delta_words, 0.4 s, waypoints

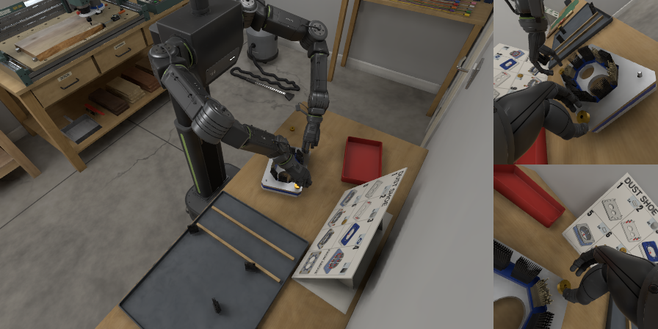R 157 947 673, 2 100 0, 90 -2 -43, 31, tips 12 17 104, 20 61 105, 5 61 105, -9 34 55, -19 34 48. L 208 953 861, 2 100 4, 30 -4 95, 28, tips 13 -19 104, 20 -60 106, 5 -59 105, -8 -34 55, -18 -33 48. Base. Camera 1873, -4 78 63, 100 5 0

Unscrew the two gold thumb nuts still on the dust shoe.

R left 5 down 18 cw 29 tipleft 1 open 1t500500500i500500500m500501499r500500501l500500501 L right 1 down 13 near 3 tipnear 1 cw 29 tipleft 1 open 1t500500500i500500500m500500500r500500501l500500501 B500500500
